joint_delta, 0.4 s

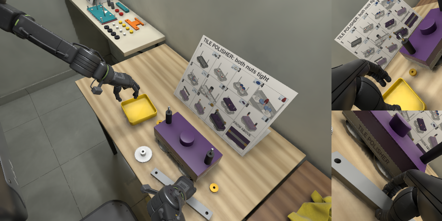R joints 21 34 -80 88 -11 -45 76, 378 -106 13, 0 -1 -100, 97 25 -1, 23, tips 13 22 104, 20 57 105, 6 58 105, -9 35 47, -18 35 43. L joints 33 68 -78 119 13 -43 65, 403 242 171, 0 0 -100, -97 26 0, 43, tips 12 -12 105, 20 -67 105, 5 -67 105, -8 -34 56, -18 -33 50. Torso joints 942. Base. Camera 213 -239 724, 38 49 -79, 80 -60 0

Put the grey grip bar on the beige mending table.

R500498500498500501500485t500505499i500497499m500497499r500500500l500500500 L544451493480555481438492t501491499i499504499m500504499r500500499l500500500 B500500500
